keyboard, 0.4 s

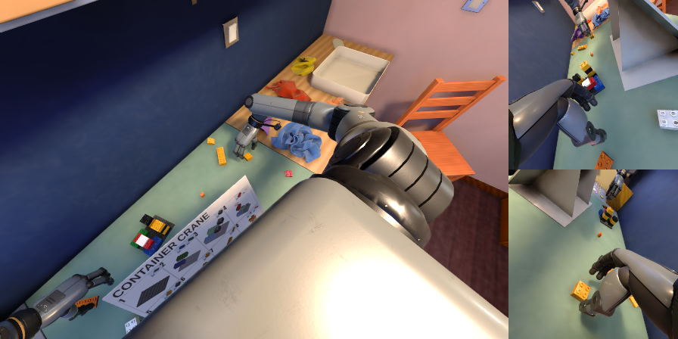R -33 685 502, -2 100 1, -76 -1 -65, 56, tips 17 10 124, 27 82 125, 6 83 125, -13 40 67. L -456 643 -39, 0 100 0, -39 0 -92, 50, tips 17 -13 124, 27 -80 125, 6 -80 124, -13 -40 66. Base. Camera 737, 0 86 51, 100 0 0

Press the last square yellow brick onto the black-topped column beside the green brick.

R> d1 f9 s2 k1 e1 l1 x6 thumb 1 5 0 index 0 -4 0 middle 0 -4 0
